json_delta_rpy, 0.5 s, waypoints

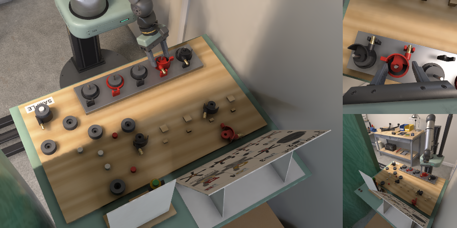R 451 117 856, 41 14 -90, 32 -95 0, 59. Camera 1214 -358 1988, -41 30 -86, 49 87 7

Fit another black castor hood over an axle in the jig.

{"arm": {"position": {"x": 21.5, "y": 6.3, "z": 42.2}, "rotation": {"roll": 0.0, "pitch": -0.1, "yaw": -0.4}}}
